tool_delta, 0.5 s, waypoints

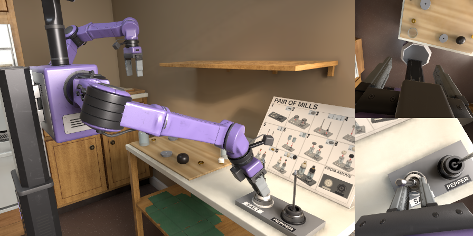R 227 408 712, 48 86 16, 33 0 -94, 25. L -211 94 1287, 0 100 0, 60 0 -80, 94. Base. Camera 475, -1 24 97, 100 5 0

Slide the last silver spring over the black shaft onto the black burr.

R511499478499500501504 L500500500 B500500500
